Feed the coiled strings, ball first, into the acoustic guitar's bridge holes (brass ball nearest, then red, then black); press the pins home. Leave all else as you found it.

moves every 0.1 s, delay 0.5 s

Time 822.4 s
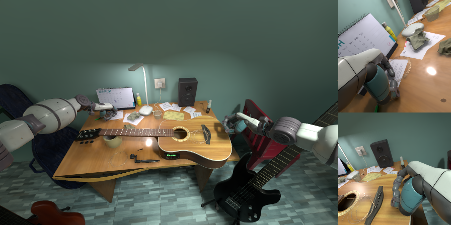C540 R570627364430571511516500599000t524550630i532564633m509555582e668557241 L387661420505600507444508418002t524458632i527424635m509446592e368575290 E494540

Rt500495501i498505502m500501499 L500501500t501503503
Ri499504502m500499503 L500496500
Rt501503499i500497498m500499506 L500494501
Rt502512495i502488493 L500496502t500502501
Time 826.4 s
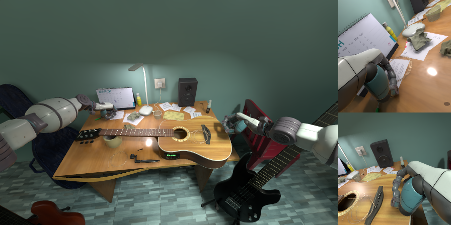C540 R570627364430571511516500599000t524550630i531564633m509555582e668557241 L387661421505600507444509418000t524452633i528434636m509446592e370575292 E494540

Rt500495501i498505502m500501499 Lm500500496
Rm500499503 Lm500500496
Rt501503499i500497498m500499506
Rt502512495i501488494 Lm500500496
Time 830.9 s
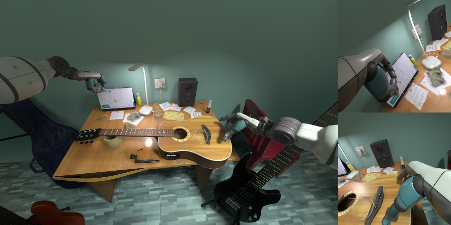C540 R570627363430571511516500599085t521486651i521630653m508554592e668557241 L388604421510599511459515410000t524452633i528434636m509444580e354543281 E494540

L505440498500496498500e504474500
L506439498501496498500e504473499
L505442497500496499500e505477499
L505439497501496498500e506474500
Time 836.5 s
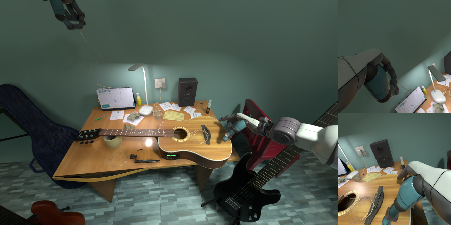C540 R570627364430571511516500599085t521486651i521630653m508554592e668557241 L395520416517597518482521404000t524452633i528434636m509444580e356508276 E494540

Rt500512501i500491501 L529491454
Rt500509500i500490501 L532497451499500499500
Ri500490500 L532500450e483500472
Rt500500499i500490500 L532501450e485499473
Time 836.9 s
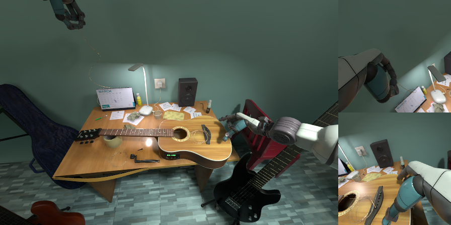C540 R570627364430571511516500599085t521486651i521629653m508554592e668557241 L395520416517597518482521404000t524452633i528434636m509444580e355508275 E494540

Rt500487498i500489500 L533500450e488497475
Ri500489500 L534501450e490498478
Ri500489500 L535500451e491504484
Ri500489500 L537499456e495507494
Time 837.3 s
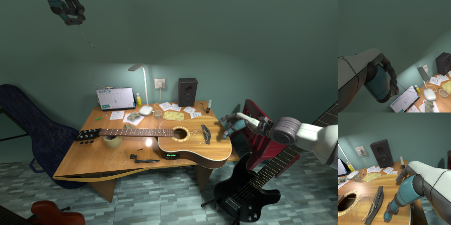C540 R570627364430571511516500599066t521500655i521618655m508554592e668557242 L407515398517597519482522404000t524452633i528434636m509444580e348506264 E494540

Ri500489500 L540501463e500502501
Ri501489500 L545501471499499499500e504493504
Ri501489500 L549500478499498498500e510485510
Ri501489500 L554500485500497498500
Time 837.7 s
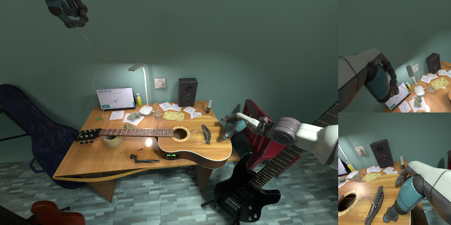C540 R570628364430571511516500599067t521492654i521605655m508554592e668557241 L420515377517597519483522404000t524452633i528434636m509444580e343505254 E494540

Ri501489500 L557501492500496498500e521486530
Rt500510502i501494499m500500499 L559501497500495498500e526490539
Rt500501500i500499500m500500501 L560501500500495497500e530487540
Rt500503500i500499500 L561501500500496497500e534481537
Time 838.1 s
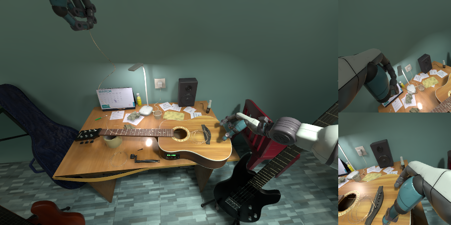C540 R570627364430571511516500599062t521491653i522592655m508554592e668557241 L436515362518597519483522404000t524452633i528434636m509444580e342506252 E494540

Rt500503499i500498501m500500501 L561500499501496497500e537478534
Rt500508499 L561501498501495498500e540477533
Rt500510500 L560500499501495498500e544477532
Rt500510500 L560500500501495498500e547477531
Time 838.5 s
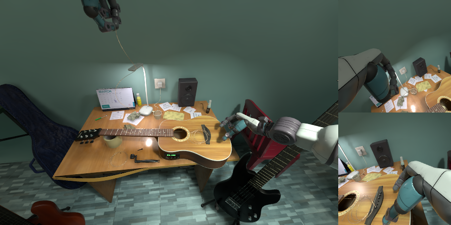C540 R570627364430571511516500599056t521491653i523580655m508554592e668557242 L455515358519596520489523403000t524452633i528434636m509444580e350500263 E494540

R499500500t500511500 L559502500501495498500e547480529
R495500502504495499500t500511500 L556505500501495498500e547483527
R490501503508489498500t500512500 L551511499501496497500e544488524
R488500504510486497500t500512500 L543518500501496497500
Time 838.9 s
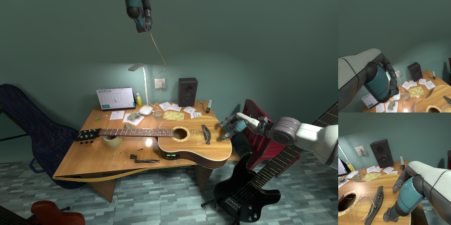C540 R570628364430571511516500599047t521499654i523578655m508554593e668558241 L483515358521595523497524403000t524452633i528434636m509444580e365492277 E494540

R488500505510486497500t500512500 L534525500501497498500
R487500505510486496500t500512500 L525534500
R487500505510485496500t500511500 L518541500e518512516
R487500504510485497500t500512500 L511550500e509516514
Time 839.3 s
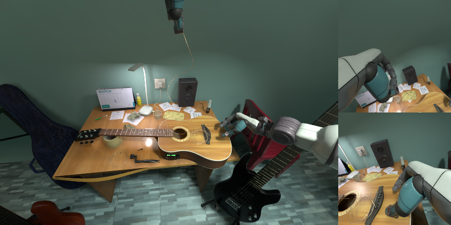C540 R570627364430571511514499599034t522511653i523577655m508554593e668558242 L506516358522594525505525403000t524452633i528434636m509444580e384483289 E494540

R487500504510485497500t500505499i501495499 L505555500e505521514
R487500504510485497500t501515496i503484495m500500497 L501559500e503528516
R487500504510485497500t500501500i500501500m500501500 L500560500e503530516
R487501504510486497500t499500500i499503500 L499561500e504530515
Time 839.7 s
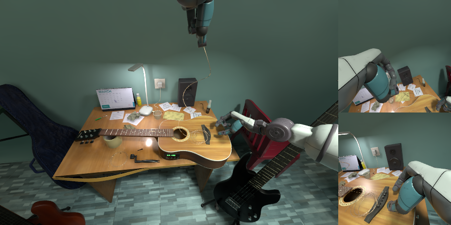C540 R565628365432573507494485599020t522526654i523577655m508554593e666562245 L521525358523593527509526404000t524452633i528434636m509444580e397483298 E494540

R487500505510486497500t500505499i500498499m500500499 L500560500500499500500e504530515
R487500504510486497500t499500501i499504501m500500501 L500560500e505532515
R488500504509486497500t500500501 L500561500e506535515
R492500502506491498500m500500501 L499561501e504534513
